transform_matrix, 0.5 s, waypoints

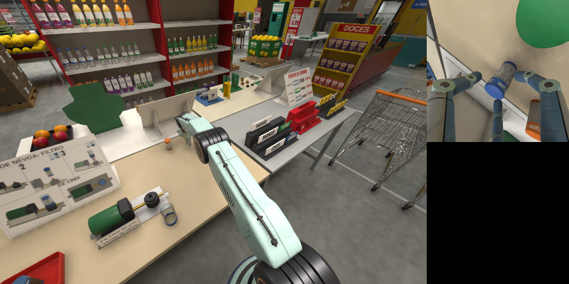R 796 -186 66, 47 -25 -85, 3 96 -27, 66, tips 0 -40 146, 36 20 146, -35 21 147. Base. Camera 38 160 718, 61 -45 -65, -59 -80 0
matrix: -0.882 0.028 0.470 0.796 -0.103 0.962 -0.252 -0.186 -0.459 -0.270 -0.846 0.066; gripper: 0.066; thumb: 0.000 -0.040 0.146; index: 0.036 0.020 0.146; middle: -0.035 0.021 0.147
base: 0.000 0.000 0.000

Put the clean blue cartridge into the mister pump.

matrix: -0.882 0.028 0.470 0.796 -0.103 0.962 -0.251 -0.186 -0.460 -0.270 -0.846 0.062; gripper: 0.056; thumb: 0.000 -0.035 0.146; index: 0.032 0.018 0.146; middle: -0.031 0.018 0.147
